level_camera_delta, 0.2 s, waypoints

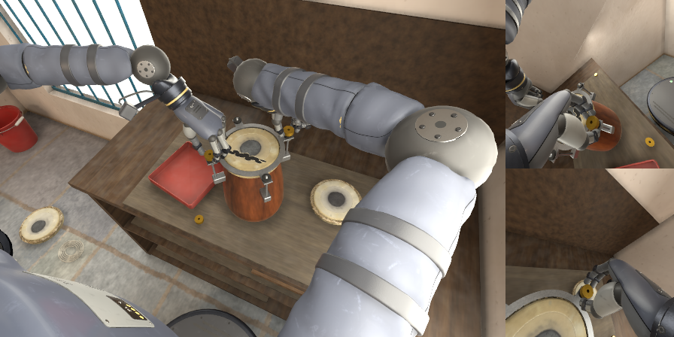R 68 493 487, 0 100 0, 84 0 54, 26, tips 15 26 125, 23 67 126, 6 67 125, -10 41 65, -22 39 58. L -123 492 415, 0 100 1, -89 -1 45, 26, tips 15 -26 124, 24 -67 125, 6 -67 125, -10 -41 65, -22 -39 60. Base. Camera 789, -3 80 60, 100 4 0

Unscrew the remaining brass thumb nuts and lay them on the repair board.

R500501500499551500499t500500500i500500500m500500500r500499501l500500500 L501500500500551500501t500499500i500500500m500500500r500500500l500500500 B500500500
